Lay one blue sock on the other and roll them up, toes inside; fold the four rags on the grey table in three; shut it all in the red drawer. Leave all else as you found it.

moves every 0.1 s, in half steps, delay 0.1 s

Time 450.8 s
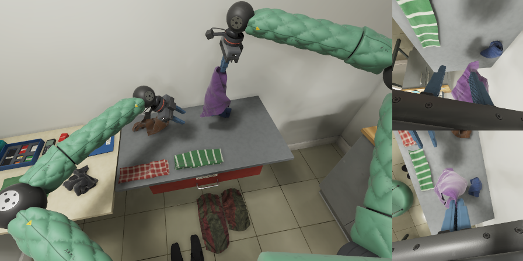C549 R521620435477596514487483598003e644588368 L476669417563576517506473596048e376626299

L497500492526522495503
L497498492528524496500
L496498491528522496504
L496498491526522495500
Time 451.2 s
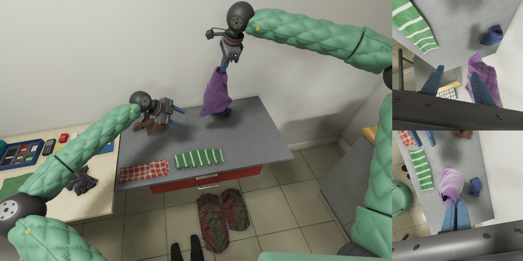C549 R521620435477596514487483598003e644588368 L475669416569569521521454586055e372634296

L497498492527522497500
L498498494529518497500
L501498494531514499500
L501498494532512501500
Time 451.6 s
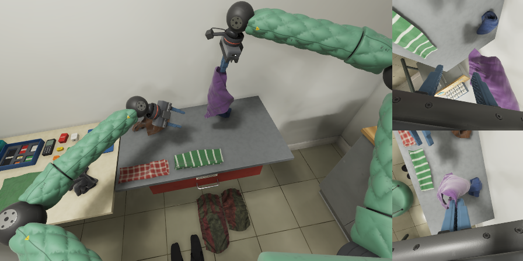C549 R521620435477596514487483598003e644588368 L474669415574563524531436571055e369642293

L501496494530512502500
L503496493530512502500
L501494494532512501500
L501496494532512501500
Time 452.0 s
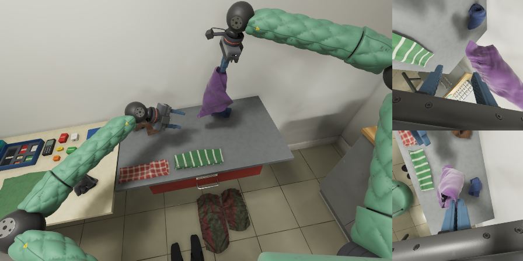C549 R521620435477596514487483598003e644588368 L474669414576557532538422550055e366647290

L503496493530512502500
L503496493530510502500
L503496493530510502500e496528493
Re485506510 L502496496519508499500
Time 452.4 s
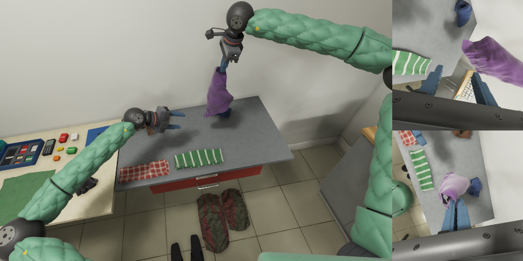C549 R521620435477596514487483598003e644588368 L474669413578550538542414527055e364654286

hold
L502496499500500500500
hold
hold
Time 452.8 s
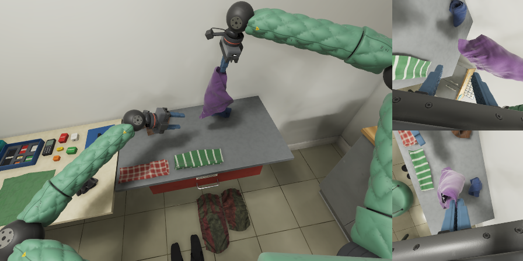C549 R521620435477596514487483598003e644588368 L474669413579548538542412522055e363654285

L503496498510504501500
L504496495523508502500
L503496493530510502500
L502494492532512501500
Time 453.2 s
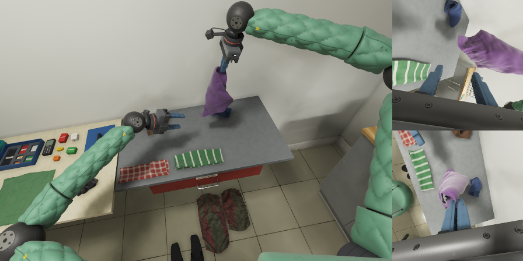C549 R521620435477596514487483598003e644588368 L474669412580544540544411510055e363657284

L502494492532512501500
L503496493532512501500
L504496495532510505500
L504496495533506509500
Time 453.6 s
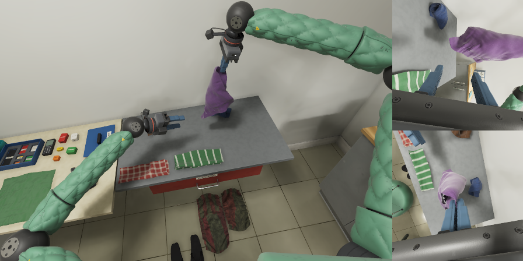C549 R521620435477596514487483598003e644588368 L474669411584535542545412485055e361665282

L507494496534502511500
L508494494536502510500
L507494496534502508500
L507496496534502511500
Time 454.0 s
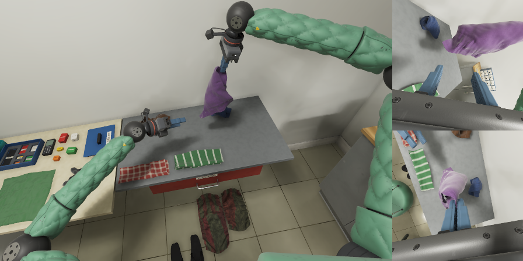C549 R521620435477596514487483598003e644588368 L475668410582529549551423461055e361670280

L505494497534502511500
L506496494534502511500
L506494494534502511500
L507494496533502509500
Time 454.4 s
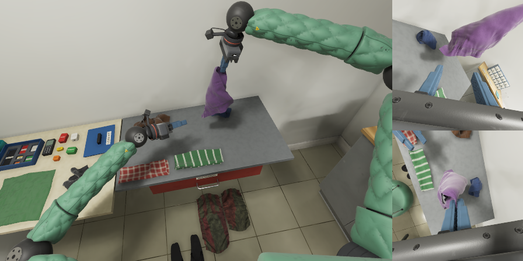C549 R521620435477596514487483598003e644588368 L475667409581523555556440443055e360675277

L507494496534502508500
L507494493536502510500
L507494493536500510500
L507494496534500511500
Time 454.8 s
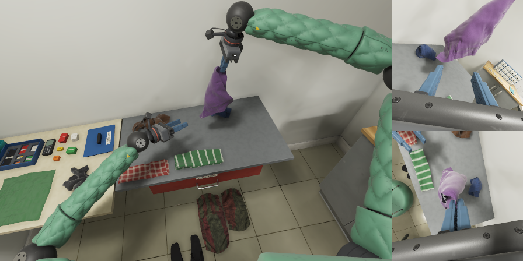C549 R521620435477596514487483598003e644588368 L476667409580514558559462429055e361682276

L508494494534502511500
L507494493534502511500
L507494493534502511500
L507492493534502511500
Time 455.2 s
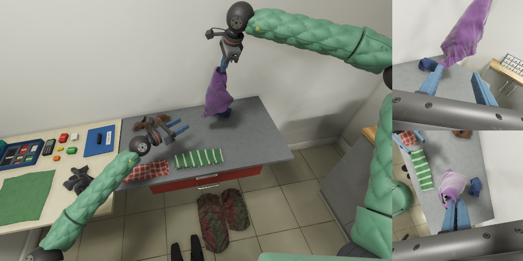C549 R521620435477596514487483598003e644588368 L477666408580506560560486421055e362690275

L507496496523502506500
L503496498
L502496499503500501500
L503496498
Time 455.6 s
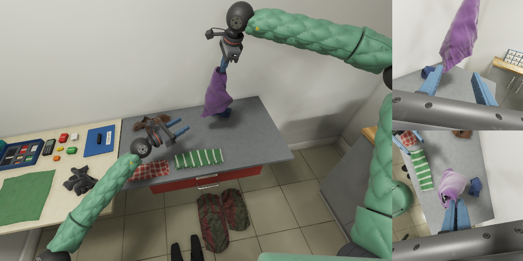C549 R521620435477596514487483598003e644588368 L478666407580500560560500420055e364698275

hold
hold
hold
hold
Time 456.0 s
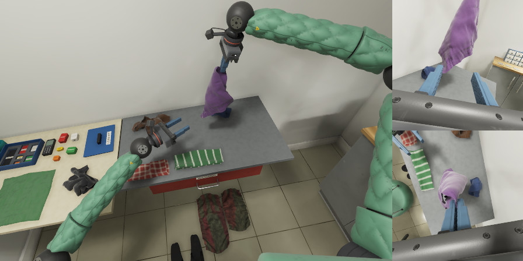C549 R521620435477596514487483598003e644588368 L478666407580500560560500420055e364698275

hold
R502498499500516500500 L504494499498500501500
R500498500500530500500 L506492501498500504500
R499498498500534500500 L506490501498500504500
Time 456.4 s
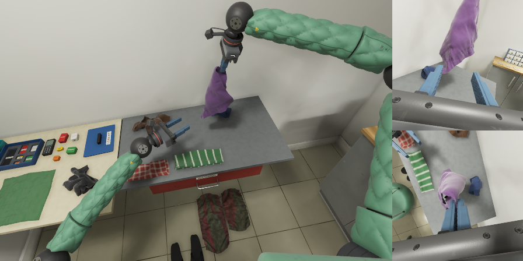C549 R520620435478596516495483598003e644588368 L478666407580501560560500420055e364697275

R499498498500534500500 L506490501498500504497
R499498498500534500500 L506492501498500504500
R500498500502534499500 L504490502498498504500
R500498500502534499500e473482496 L506492501498498504500
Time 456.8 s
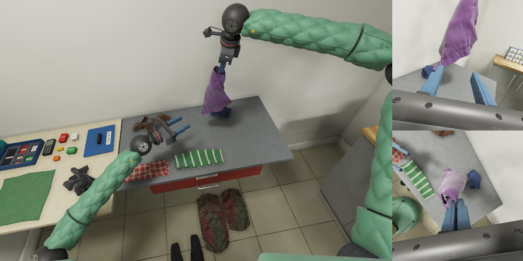C549 R520620435483596521521483596003e641584366 L479664408580504560560500420052e363693276

R499498498500534500500 L506490501498500504500
R499498498501534502500 L506490501496500505500
R502500499501534502500 L506490501
R502498499500534500500 L507490500498500504500
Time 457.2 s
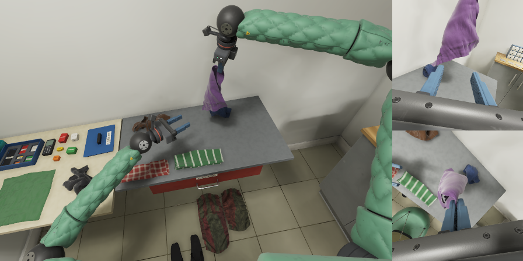C549 R519621436489596525545482588003e638579364 L479663408580508560560500420052e362689277

R502496499500534500500e464484497 L506492501498500504500e502486513
R501498497500534500500 L506490501498500504500e501484512
R501498497500534500500 L504492499498500504497e503490512
R501498497500534500500 L506490501498498504500e503492512
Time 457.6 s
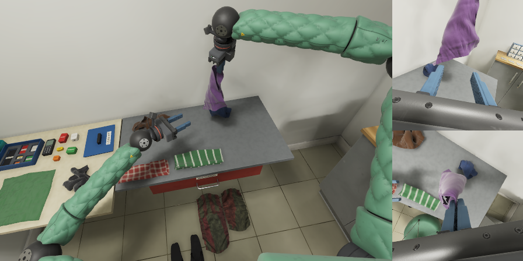C549 R518621436496596527566483573003e634574361 L480661409579511560560500420052e362684278

R501498497500534500500 L506492501496498505500
R502498499502534499500 L508490502
R500498500503534501500 L508488502498500504500
R500498500501532502500 L508490502496500505500
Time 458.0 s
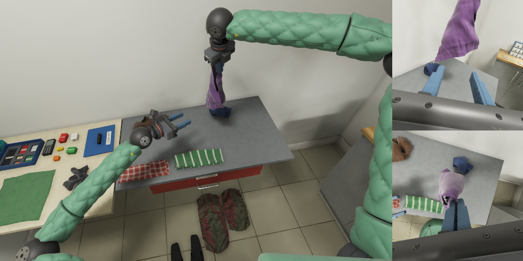C549 R518621436503596527583482554003e628571359 L480660410579514560561500421049e362681280

R503498501500532500500 L507490503
R500498500500534500500 L507490503498500504500
R499498498500534500500e458492502 L507490503498498504497
R501498497500534500500 L507488503498498504500
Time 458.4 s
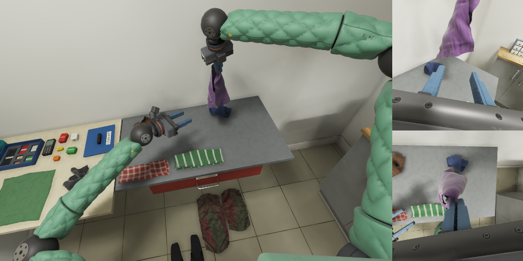C549 R517621436510596525593483531003e623568358 L481659411578518560561500421049e362678281

R501496497502532499500 L508488502498500504500
R500500500500532500500 L507488503496500505500
R500500500501532502500 L507490503
R500498500500532500500 L507490503498500504500
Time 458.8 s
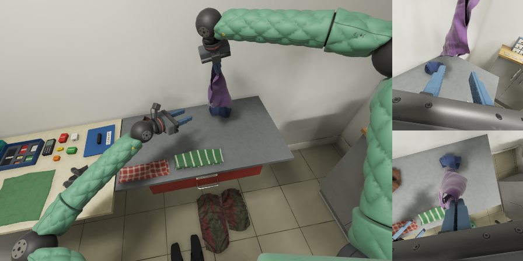C549 R516622436516596522598482507003e617565356 L482657412577522560561500421046e363674283

R501496497500534500500e465510516 L508490502498498504500
R499498498500532500500 L508488502498498504500
R502500499502532499500 L509490503496500505497
R501500497502532499500 L507490503
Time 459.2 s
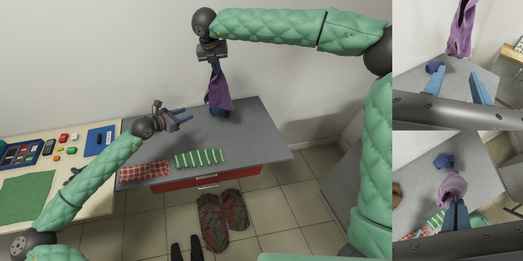C549 R516622436521596518597482482003e612565357 L483655412576525560562500421046e363671285

R499496498501530502500 L506490501498500504500
R499496498501520502500
R503498498
L504496499
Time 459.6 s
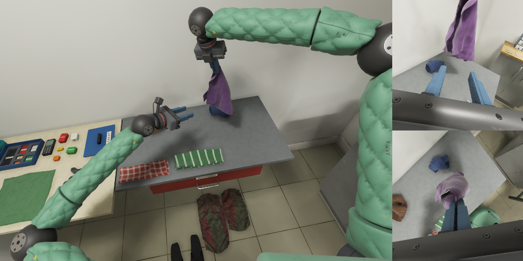C549 R515622436524596514592483465003e608564356 L484654413576527559562500421043e364669287

hold
hold
hold
hold
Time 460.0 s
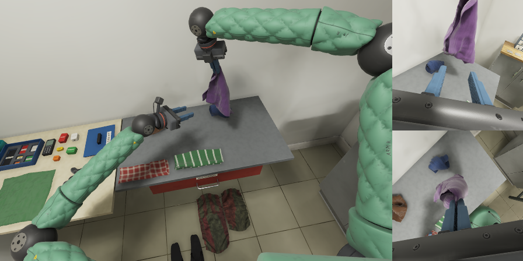C549 R515622436524596514592483465003e608564356 L484654413576527559562500421043e364669287

hold
R506496498 L505496497
hold
hold
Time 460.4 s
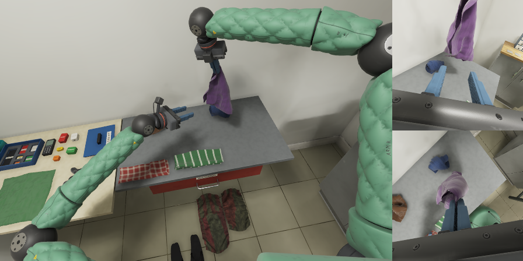C549 R516622436524596514592483465003e609564356 L484654413576527559562500421043e364668287

hold
hold
hold
hold
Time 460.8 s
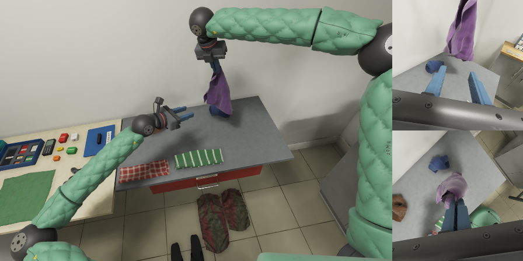C549 R516622436524596514592483465003e609564356 L484654413576527559562500421043e364668287

hold
hold
hold
hold
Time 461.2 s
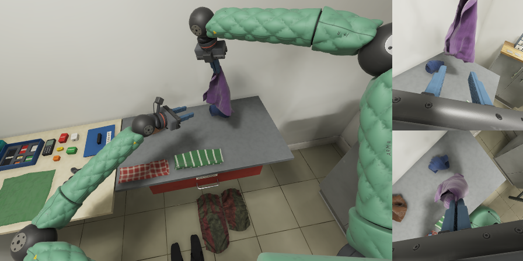C549 R516622436524596514592483465003e609564356 L484654413576527559562500421043e364668287

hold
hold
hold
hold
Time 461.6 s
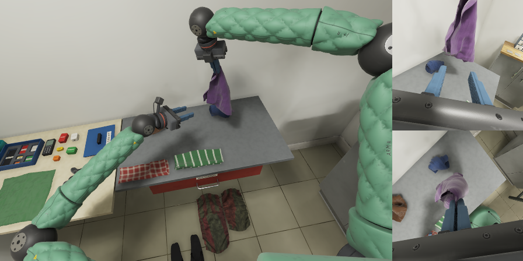C549 R516622436524596514592483465003e609564356 L484654413576527559562500421043e364668287

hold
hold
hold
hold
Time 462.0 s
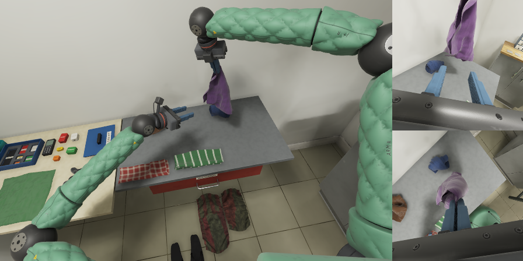C549 R516622436524596514592483465003e609564356 L484654413576527559562500421043e364668287

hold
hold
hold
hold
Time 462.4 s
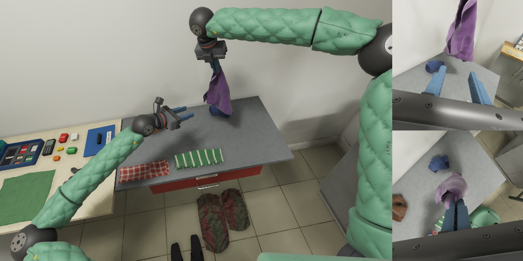C549 R516622436524596514592483465003e609564356 L484654413576527559562500421043e364668287

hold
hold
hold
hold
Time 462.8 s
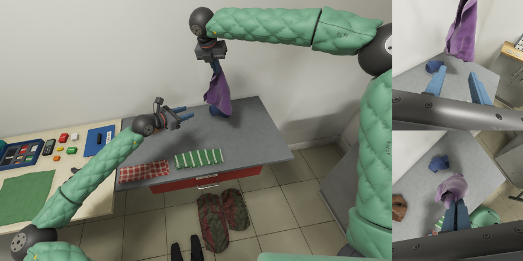C549 R516622436524596514592483465003e609564356 L484654413576527559562500421043e364668287

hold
L509498513500498500497
L514500529501496497494
L518502534501494497500
R503498498 L516502535502494499496
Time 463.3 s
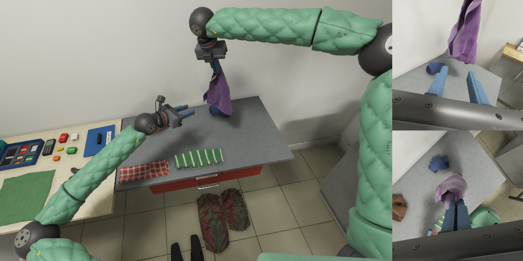C549 R516622436524596514592483465003e609564356 L486655417575526561563499423037e365668290

L515500533502494499500
L515500533502494499497
L514500532502496499500
L516502531502496499500
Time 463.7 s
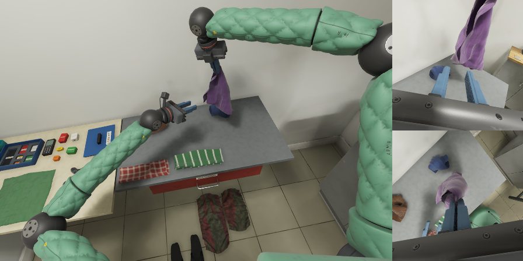C549 R516622436524596514592483465003e609564356 L488655425572525564566500425030e368668295

L509500518
L503498505
hold
hold
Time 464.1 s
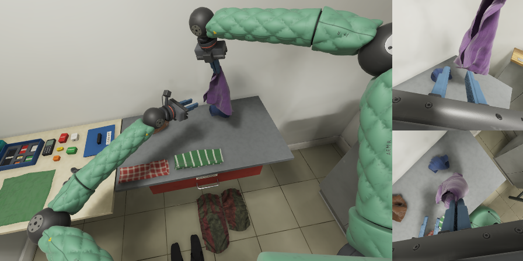C549 R516622436524596514592483465003e609564356 L489656429572524565567500426030e370668299

hold
hold
hold
L506496498502500499496
L513496506504500495500
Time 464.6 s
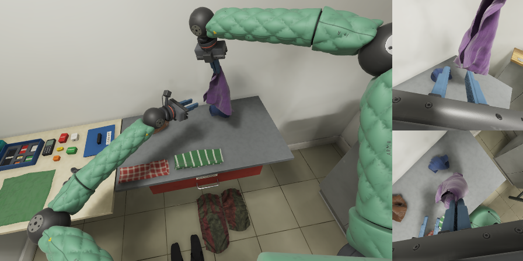C549 R516622436524596514592483465003e609564356 L490656429572524565567500426030e370668299

L522498514507498493492
L526500521509498492500
L525498519511500491500
L524498518e521522527
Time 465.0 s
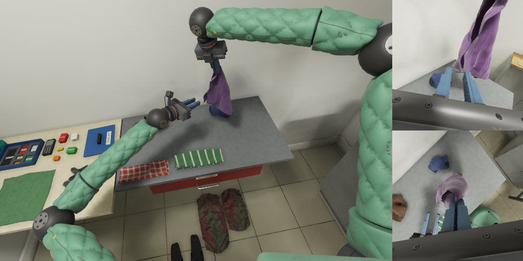C549 R516622436524596514592483465003e609564356 L493656432572518567568500427022e373670302

L523500516e521510527
L523498513e521508527
L521500513e519510526
L514500507e515510519
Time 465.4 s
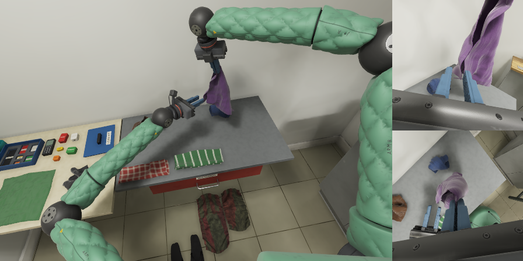C549 R516622436524596514592483465003e609563356 L497656436573514567568500426022e376672306

Le506506508
hold
hold
hold
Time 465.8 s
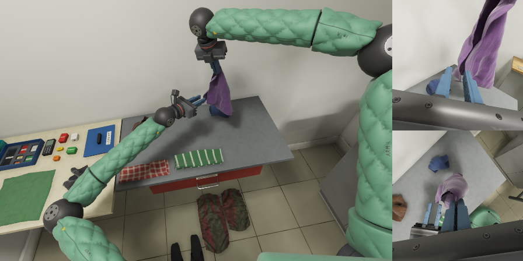C549 R516622436524596514592483465003e609565356 L499657437573514567568500426022e376671308

L504498499500500500500
hold
L506498498
L511498498
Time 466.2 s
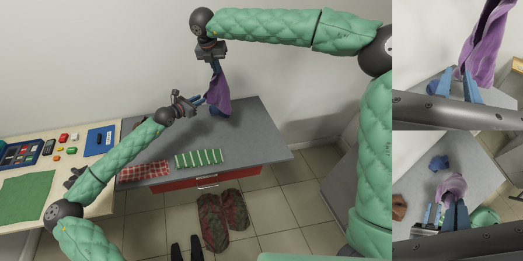C549 R516622436524596514592483465003e609565356 L499657438573514567568500426022e377671308

L516500502
L515500504
L514500507
L513498508
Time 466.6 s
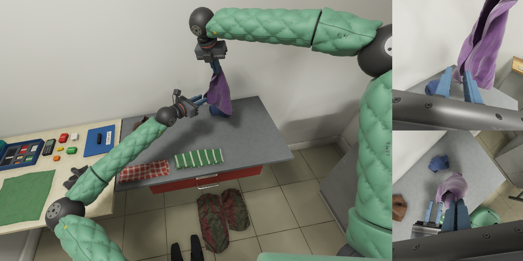C549 R516622436524596514592483465003e609565356 L501657438573514567568500426022e378671309

L512498507
hold
hold
hold
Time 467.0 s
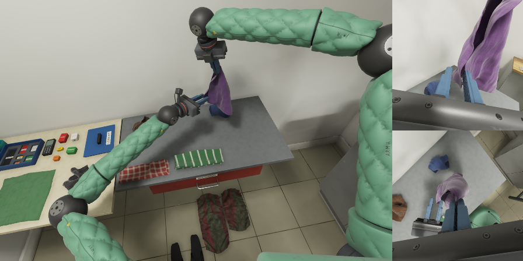C549 R516622436524596514592483465003e609565356 L502658440573514567568500426022e379672311

hold
L505496497500500500490
L506496498500500500484
L508498502
L509498503500500500478
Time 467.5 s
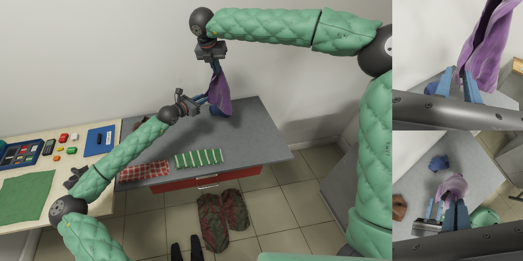C549 R516622436524596514592483465003e609564356 L502658440573514567568500426022e379672311

hold
hold
hold
hold
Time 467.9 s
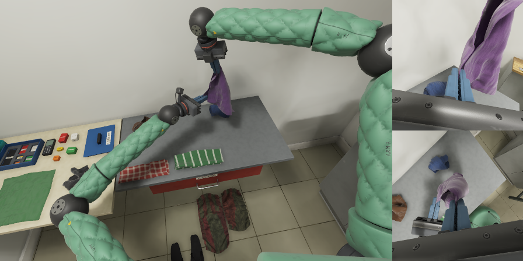C549 R516622436524596514592483465003e609565356 L503658441573514567568500426002e380672312

hold
hold
hold
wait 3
R508500497498488501500 L503496493499502503500
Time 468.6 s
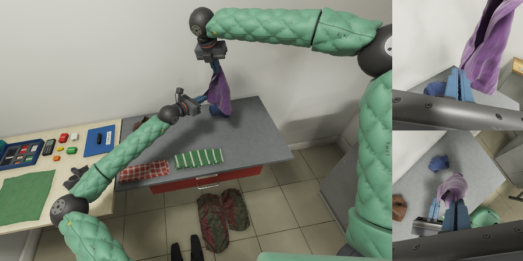C549 R516622436524596514592483465003e609564356 L503658441573514567568500426002e380672312

R512502497497476502500 L501494490499504506500
R518504498497474502500 L501494490497504507500
R517504496498474501500 L502494492496502505500
R514502496498474501500 L499494491496502505500
